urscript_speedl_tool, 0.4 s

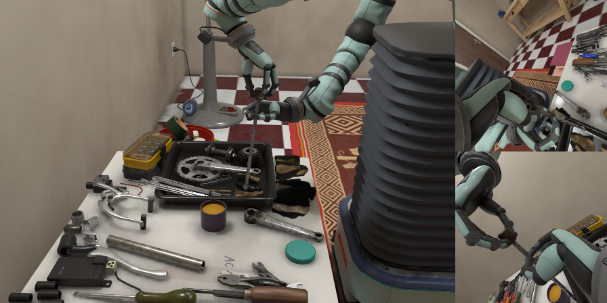R 58 364 855, -45 0 -90, -90 0 45, 0, tips 15 30 90, 16 45 92, 5 38 53. L 67 308 859, 0 100 0, -84 0 55, 12, tips 13 -26 104, 18 -49 105, 3 -52 105. Camera 969, 0 46 89, 100 0 0

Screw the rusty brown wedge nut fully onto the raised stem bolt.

speedl(in_tool([0.000, 0.000, 0.000, 0.00, 0.00, 0.00]), a=5) # right
rq_move(254) # right
set_thumb([0.000, 0.000, 0.000]) # right
set_index([0.000, 0.000, 0.000]) # right
set_middle([0.000, 0.000, 0.000]) # right
speedl(in_tool([0.001, 0.005, 0.000, 0.00, -0.02, 2.00]), a=5) # left
rq_move(255) # left
set_thumb([0.000, 0.000, 0.000]) # left
set_index([0.000, 0.000, 0.000]) # left
set_middle([0.001, 0.002, -0.002]) # left
